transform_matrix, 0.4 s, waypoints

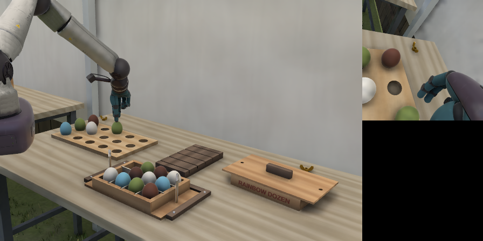R 466 420 84, 0 -1 -100, 24 97 -1, 51, tips 15 14 124, 24 80 126, 7 80 126, -10 40 66, -21 39 59. Base. Camera 153 -1003 515, 37 88 -29, 93 -37 3
matrix: -0.971 0.241 -0.003 0.466 0.241 0.971 -0.007 0.420 0.001 -0.007 -1.000 0.084; gripper: 0.051; thumb: 0.015 0.014 0.124; index: 0.024 0.080 0.126; middle: 0.007 0.080 0.126; ring: -0.010 0.040 0.066; little: -0.021 0.039 0.059
base: 0.000 0.000 0.000

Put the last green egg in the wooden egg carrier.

matrix: -0.971 0.240 -0.001 0.467 0.240 0.971 -0.005 0.421 0.000 -0.005 -1.000 0.059
